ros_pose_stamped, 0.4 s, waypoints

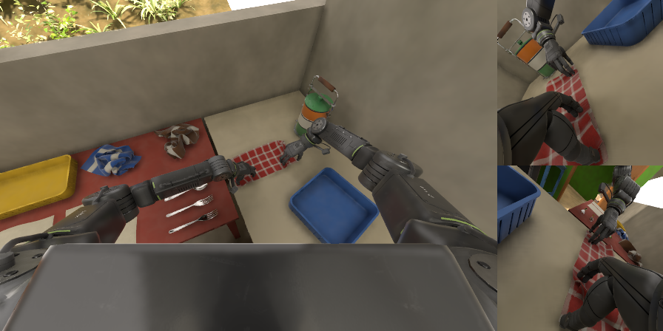R 524 -196 814, -1 0 -100, -26 97 0, 62, tips 13 2 104, 20 77 105, 5 77 105, -8 34 56, -18 33 50. L 433 13 814, 0 0 -100, -58 82 0, 62, tips 12 -2 104, 20 -77 105, 5 -77 105, -8 -34 55, -18 -33 50. Base. Head 0 60. Camera 121 0 1472, 50 0 -87, 0 -100 0
right_pose: {position: {x: 0.5242, y: -0.1964, z: 0.8137}, orientation: {x: 0.132, y: -0.991, z: 0.001, w: 0.003}}
right_gripper: {position: 0.0622}
right_thumb: {thumb_x: 0.0126, thumb_y: 0.0019, thumb_z: 0.1045}
right_index: {index_x: 0.0203, index_y: 0.0766, index_z: 0.1052}
right_middle: {middle_x: 0.0052, middle_y: 0.0767, middle_z: 0.1051}
right_ring: {ring_x: -0.0081, ring_y: 0.0335, ring_z: 0.0556}
right_little: {little_x: -0.0180, little_y: 0.0327, little_z: 0.0499}
left_pose: {position: {x: 0.4327, y: 0.0132, z: 0.8135}, orientation: {x: 0.304, y: -0.953, z: -0.001, w: 0.001}}
left_gripper: {position: 0.0620}
left_thumb: {thumb_x: 0.0123, thumb_y: -0.0021, thumb_z: 0.1045}
left_index: {index_x: 0.0202, index_y: -0.0768, index_z: 0.1051}
left_middle: {middle_x: 0.0054, middle_y: -0.0767, middle_z: 0.1051}
left_ring: {ring_x: -0.0084, ring_y: -0.0340, ring_z: 0.0552}
left_little: {little_x: -0.0178, little_y: -0.0328, little_z: 0.0498}
base: {forward: 0.0000, left: 0.0000, turn_left: 0.000}
head: {pan: 0.000, tilt: 1.046}

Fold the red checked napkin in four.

right_pose: {position: {x: 0.5175, y: -0.1807, z: 0.8410}, orientation: {x: 0.132, y: -0.991, z: 0.001, w: 0.003}}
right_gripper: {position: 0.0541}
right_thumb: {thumb_x: 0.0126, thumb_y: 0.0053, thumb_z: 0.1045}
right_index: {index_x: 0.0201, index_y: 0.0736, index_z: 0.1052}
right_middle: {middle_x: 0.0051, middle_y: 0.0735, middle_z: 0.1052}
right_ring: {ring_x: -0.0084, ring_y: 0.0339, ring_z: 0.0550}
right_little: {little_x: -0.0178, little_y: 0.0326, little_z: 0.0495}
left_pose: {position: {x: 0.4348, y: 0.0140, z: 0.8374}, orientation: {x: 0.311, y: -0.950, z: -0.001, w: 0.000}}
left_gripper: {position: 0.0530}
left_thumb: {thumb_x: 0.0124, thumb_y: -0.0077, thumb_z: 0.1045}
left_index: {index_x: 0.0201, index_y: -0.0710, index_z: 0.1051}
left_middle: {middle_x: 0.0054, middle_y: -0.0708, middle_z: 0.1051}
left_ring: {ring_x: -0.0083, ring_y: -0.0340, ring_z: 0.0562}
left_little: {little_x: -0.0172, little_y: -0.0329, little_z: 0.0492}
base: {forward: 0.0000, left: 0.0001, turn_left: 0.000}
head: {pan: 0.002, tilt: 1.046}
